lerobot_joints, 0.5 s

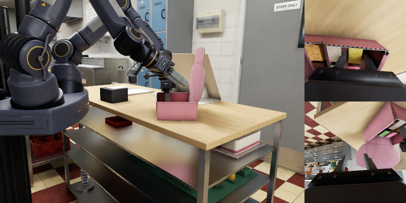R joints -55 47 -66 124 -48 -39 48, 537 -130 1011, 77 27 -58, -33 94 0, 53. L joints -7 49 -2 93 -31 37 25, 534 149 867, 12 -1 -99, 7 100 0, 53. Torso joints 549. Base. Camera 400 -917 1103, 5 98 -20, 100 -5 1
{"right_j1.pos": -55.5, "right_j2.pos": 46.6, "right_j3.pos": -65.6, "right_j4.pos": 124.2, "right_j5.pos": -48.1, "right_j6.pos": -39.5, "right_j7.pos": 47.7, "right_grip.pos": 48, "left_j1.pos": -7.3, "left_j2.pos": 49.2, "left_j3.pos": -2.4, "left_j4.pos": 93.0, "left_j5.pos": -31.3, "left_j6.pos": 36.8, "left_j7.pos": 25.5, "left_grip.pos": 49, "t1.pos": 548.8, "forward.pos": 0.0, "left.pos": 0.0, "turn_left.pos": 0.0}

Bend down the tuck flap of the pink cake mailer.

{"right_j1.pos": -68.8, "right_j2.pos": 38.0, "right_j3.pos": -66.4, "right_j4.pos": 122.7, "right_j5.pos": -53.4, "right_j6.pos": -23.3, "right_j7.pos": 55.1, "right_grip.pos": 48, "left_j1.pos": -4.0, "left_j2.pos": 38.5, "left_j3.pos": 1.4, "left_j4.pos": 87.3, "left_j5.pos": -26.9, "left_j6.pos": 51.4, "left_j7.pos": 15.6, "left_grip.pos": 49, "t1.pos": 549.4, "forward.pos": 0.0, "left.pos": 0.0, "turn_left.pos": 0.0}
